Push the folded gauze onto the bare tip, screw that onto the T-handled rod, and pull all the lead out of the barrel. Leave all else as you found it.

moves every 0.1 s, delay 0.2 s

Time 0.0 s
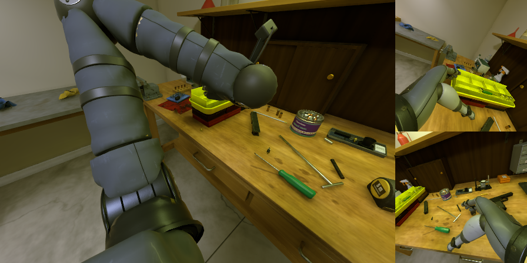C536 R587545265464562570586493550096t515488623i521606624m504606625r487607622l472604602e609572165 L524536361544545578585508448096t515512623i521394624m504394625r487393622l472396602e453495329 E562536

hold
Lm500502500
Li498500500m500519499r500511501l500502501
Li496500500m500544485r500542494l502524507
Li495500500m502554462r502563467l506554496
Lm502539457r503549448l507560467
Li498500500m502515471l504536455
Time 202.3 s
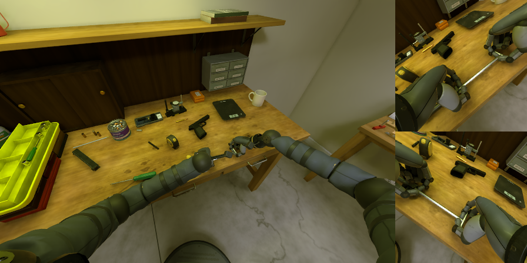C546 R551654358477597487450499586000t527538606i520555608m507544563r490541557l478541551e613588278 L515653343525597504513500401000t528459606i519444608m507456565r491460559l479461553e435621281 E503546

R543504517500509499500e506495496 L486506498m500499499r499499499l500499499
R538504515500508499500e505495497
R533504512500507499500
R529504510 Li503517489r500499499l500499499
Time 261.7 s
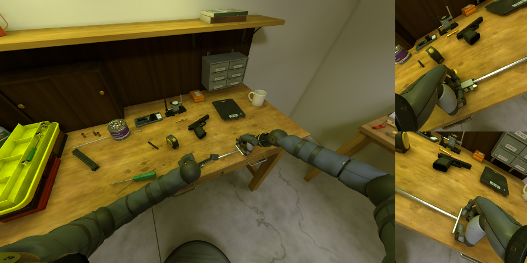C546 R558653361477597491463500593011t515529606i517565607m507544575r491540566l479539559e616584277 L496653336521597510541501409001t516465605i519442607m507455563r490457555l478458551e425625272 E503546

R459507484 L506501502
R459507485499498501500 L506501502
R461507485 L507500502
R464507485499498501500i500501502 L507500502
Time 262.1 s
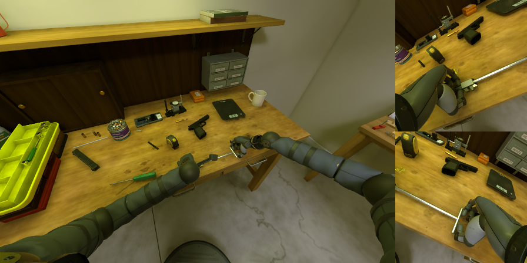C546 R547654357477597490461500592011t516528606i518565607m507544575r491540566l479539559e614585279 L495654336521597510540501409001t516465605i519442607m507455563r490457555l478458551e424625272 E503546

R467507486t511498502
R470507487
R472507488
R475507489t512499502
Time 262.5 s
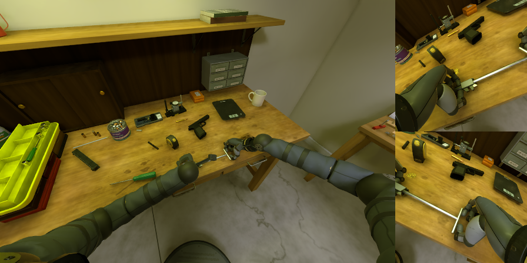C546 R539654354476597490461500592011t516528606i518565607m507544575r491540566l479539559e612587280 L495654336521597510540501409001t516465605i519442607m507455563r490457555l478458551e424625272 E503546

R480507491
R496506497t503500501
Rt499500500 L500501501t503487494i502513493m500500499
Rt497500500i499503502 Lt502492496i501509495
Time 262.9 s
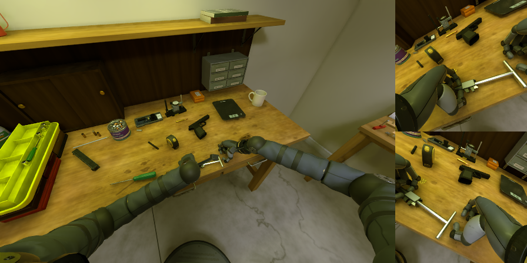C546 R533654352475596490460500591011t528528608i518564607m507544575r491540566l479539559e610588280 L497654336522597510539500408001t516465605i519442607m507455563r490457555l478458551e426625272 E503546

Rt495500500 Lt502495498i501507497
Rt495500500
Rt494500500
R499506498t495500500 Lt502492496i502509496
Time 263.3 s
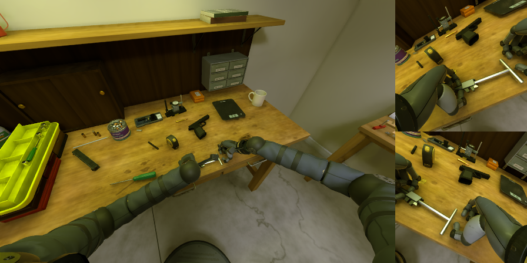C546 R532654352475596490460499592011t525528607i518565607m507544575r491540566l479539559e610589281 L497654336522597510539501408002t517465605i518442607m507455562r490457555l478458551e426625272 E503546

Lt502490495i502510495
Rt495499500 L500501501t502489494i502512493
Rt495499500 Lt502490495i502511494
Rt495499501i499503503 Lt501494497i501507497
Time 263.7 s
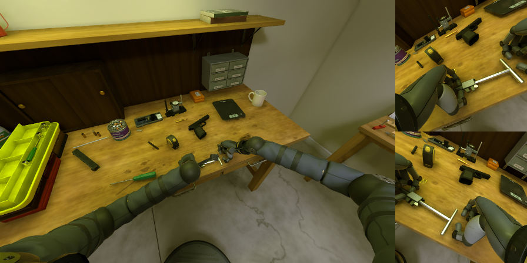C546 R532654351475596490460500592010t521529606i518565607m507544575r491540566l479539559e610589281 L497654336522597510539501408002t517465605i519442607m507455562r490457555l478458551e426625272 E503546

R500505499t496499501 Lt501495498i501505498
R502503499 Lt500498499i499502499
R503500500 Lt500501500i500500499
R503494500499499499500 Lt500502500i500499500
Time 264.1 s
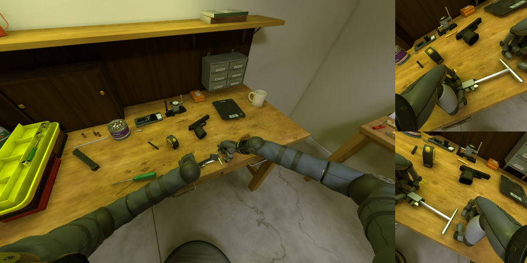C546 R532654351476596489460500592010t517529606i517565608m507544575r491540566l479539559e610588281 L497654336522597510539501408002t517466605i519442607m507455562r490457555l478458551e426625272 E503546

R501487498500497499500t501500500 Lt500504501i500497500
R491485493500492500500t502500500i500499499 Lt500505501i499496500
R482489487500487500500i501498498 L499499500t499510501i498489500m500501505r500502504l500502504
R476498485500485500500e493496510 L498495499t500510501i499492500m500501506l500501503
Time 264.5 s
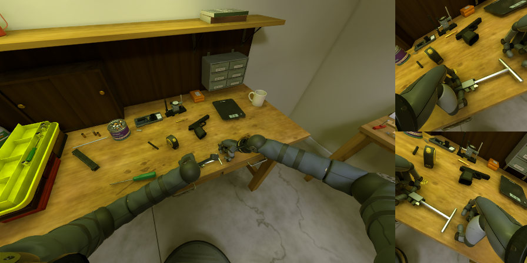C546 R532650350477597488457500590012t516528607i517568610m507544575r491540566l479539559e611586280 L497654336522597510539500408006t517468605i518439607m507455562r490457555l478458551e426625272 E503546

R477508486500486500500i500499499 L496489499t500509500m500500506r500502507l501502506
R484513491500491500500 L496484499500502500500t501501500m500500506r500500504l501500503
R493515495 L498481500500505500500t500498500m500500506r500500504l500500503
R503512500 L501484501500512500500l500500502e488491510
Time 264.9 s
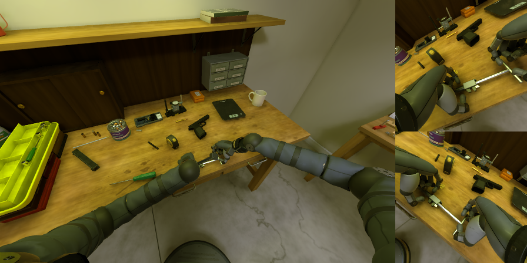C546 R523650344480597484439501579011t517528607i517566608m507544575r491540566l479539559e608586284 L496650336522597510539500408021t517479606i517430607m507456569r490459562l478460556e425624273 E503546

R510509503500501500500 L504488502499518500500r500500502
R517508505500503499500t498500500 L504494502499520499500t500499500
R521508506500504500500 L504498503500518499500r500501501l501500501
R523507506500504500500t495500500 L504500503500512499500r500501501
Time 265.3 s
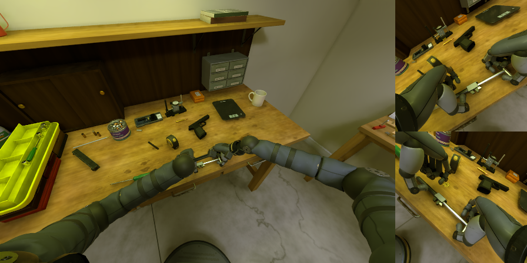C546 R524653345480597484439501579011t521529606i517566608m507544575r491540566l479539559e609587284 L497644336523597505520500402018t517477606i517430607m507456574r490459565l478460558e419620277 E503546

R522507505500504500500 L504501502
R517507504500503501500t494499501 L508501503500502500500l500501501
R513507502500502501500 L514501505
Rt494498501 L520501508500500500500
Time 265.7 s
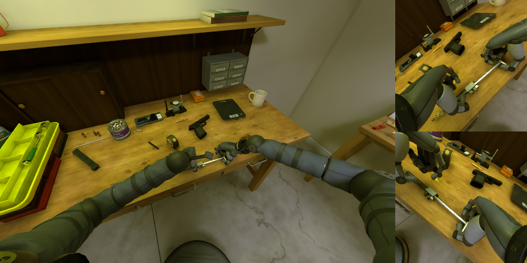C546 R532653347480597485444501583010t520530606i517566608m507544575r491540566l479539559e611586282 L498644337525597501506500400018t517476606i517430607m507456574r490460566l479460559e417619278 E503546

L523503509
L522506508
L518509506e515500506
L512508504
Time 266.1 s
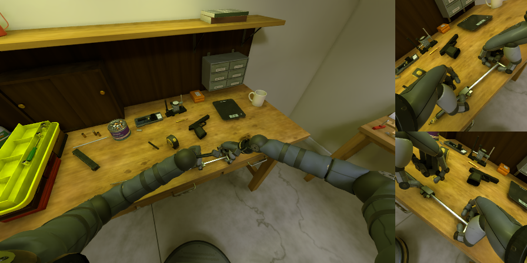C546 R533654348479597485445501583011t516528606i517566608m507544575r491540566l479539559e612586281 L506645339525597501505500400018t517476606i517430607m507456574r490460566l478461560e426620281 E503546

L507506503
Rt498499501 L503504501
hold
Rt499499501i500499500 L500501501
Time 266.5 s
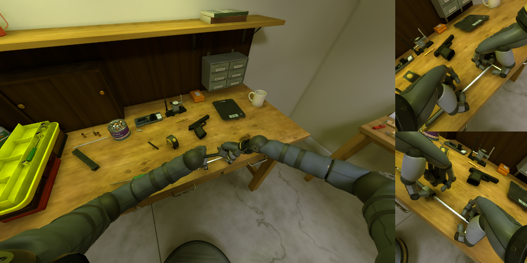C546 R534654348479597485445501583011t516529606i517566608m507544575r491540566l479539559e612586281 L511648341524597501505500400018t517476606i517430607m507456574r490460566l478461560e429620282 E503546

L500501501
Rt499499502
Rt499499502
hold
Rt500499502
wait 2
Rt500504501i500495501 L501503502t501495500i501505500
Ri501495500 L502506502500501500500
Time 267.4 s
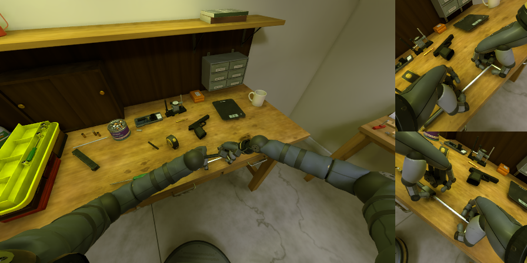C546 R534654348479597485445501583010t517529606i518565608m507544575r491540566l479539559e612586281 L511648341525597501505500400018t517476606i517430607m507456574r490460566l478461560e429620282 E503546

Rt500504500i500498500 L503510503500502500500i500505500
Rt501504497i501495497m500500499r500500499l500500499 L502511503500502500500i500504500
Rt501510495i502490494m500500497r500500497l500500498 L502509502t500499500i500504500
Rt501514493i503486492l501500497 L500507501t499498500i500504500
